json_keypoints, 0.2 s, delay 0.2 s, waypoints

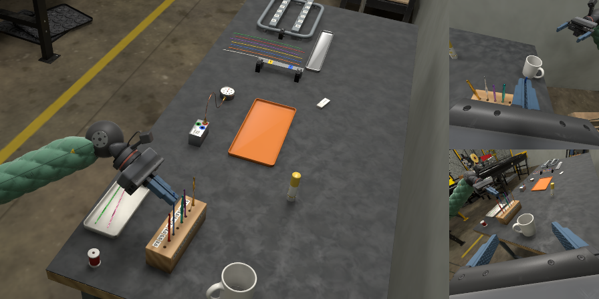R 624 -7 211, 8 92 -38, 99 -10 -5, 110. L 521 366 185, 62 -66 -43, -72 -70 4, 2. Camera 318 -435 1068, 28 70 -66, 95 -30 8
{"right": {"points": [615.1, -117.7, 255.9, 559.8, -0.1, 214.4, 688.9, -13.7, 207.3]}, "left": {"points": [447.0, 444.5, 236.5, 512.9, 357.7, 185.0, 528.9, 373.3, 184.1]}}

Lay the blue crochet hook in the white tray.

{"right": {"points": [615.2, -118.1, 255.5, 559.8, -0.4, 213.9, 688.9, -14.0, 207.0]}, "left": {"points": [441.9, 453.9, 292.1, 503.2, 368.4, 233.5, 518.5, 381.7, 233.6]}}
